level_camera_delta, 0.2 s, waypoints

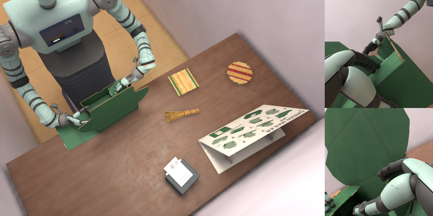R -314 1190 445, 80 9 59, 60 -17 -78, 66, tips 20 3 106, 18 82 106, 6 81 106. L -168 1205 581, -31 92 -26, 71 40 58, 73, tips 12 3 104, 17 -82 105, 3 -83 105. Base. Camera 2051, 3 93 37, 100 -3 0

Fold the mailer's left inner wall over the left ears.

R500504500500500500506t493495499i500499500m498500500 L501513498512500484499t500500500i500502501m501502501 B500500500
